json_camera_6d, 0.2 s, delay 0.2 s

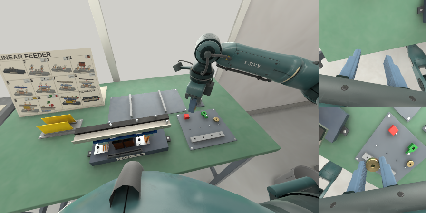R 125 -1 462, 1 71 70, 47 -63 62, 26. L -463 89 277, -1 70 71, 97 18 -17, 45. Base. Head -11 45. Camera 492, 0 -71 -71
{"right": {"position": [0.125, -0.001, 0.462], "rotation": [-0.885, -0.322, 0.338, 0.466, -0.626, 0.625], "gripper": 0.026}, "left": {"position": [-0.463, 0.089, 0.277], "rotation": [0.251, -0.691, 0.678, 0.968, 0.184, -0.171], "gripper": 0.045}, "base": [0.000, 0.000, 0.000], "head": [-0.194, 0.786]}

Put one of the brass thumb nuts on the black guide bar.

{"right": {"position": [0.058, -0.004, 0.438], "rotation": [-1.000, 0.020, -0.013, -0.023, -0.702, 0.712], "gripper": 0.015}, "left": {"position": [-0.463, 0.089, 0.277], "rotation": [0.251, -0.691, 0.678, 0.968, 0.184, -0.171], "gripper": 0.045}, "base": [0.000, 0.000, 0.000], "head": [-0.194, 0.786]}
